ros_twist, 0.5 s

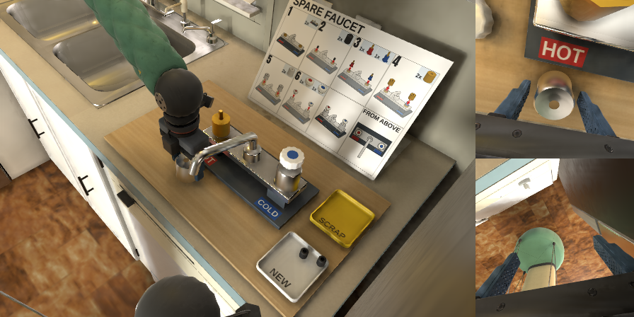R 468 -276 981, 0 0 -100, 0 -100 0, 110. L 643 92 953, 0 0 -100, 22 -97 0, 70. Base. Camera 451 -398 1575, 37 54 -75, 85 -53 3

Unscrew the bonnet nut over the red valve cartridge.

right_twist: {linear: {x: 0.000, y: 0.000, z: 0.000}, angular: {x: 0.00, y: 0.00, z: 0.00}}
right_gripper: {position: 0.110}
left_twist: {linear: {x: 0.001, y: 0.000, z: 0.081}, angular: {x: 0.00, y: 0.00, z: 0.00}}
left_gripper: {position: 0.070}
cmd_vel: {linear: {x: 0.000, y: 0.000}, angular: {z: 0.000}}
